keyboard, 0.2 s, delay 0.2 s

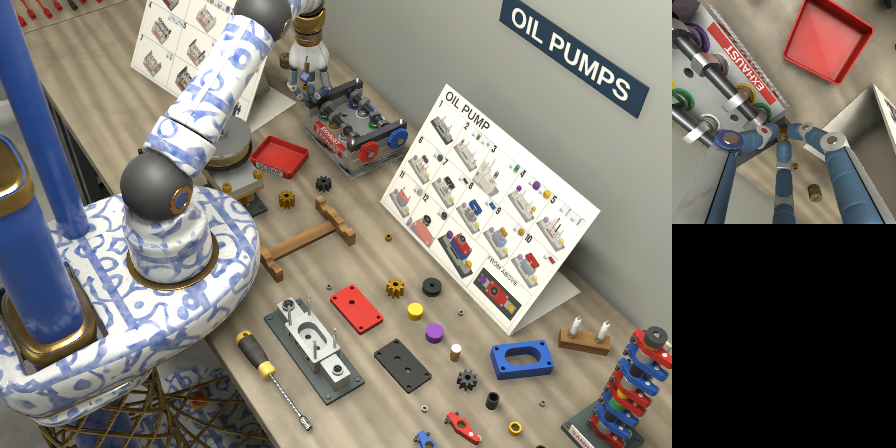R -53 1121 1402, 0 100 -1, -83 1 56, 12, tips 0 -15 147, 11 6 147, -12 7 147. Base. Camera 1236, 0 74 67, 100 -1 0

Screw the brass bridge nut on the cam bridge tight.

> e6 x8 thumb 0 2 -2 index -3 -2 -3 middle 4 -3 -3
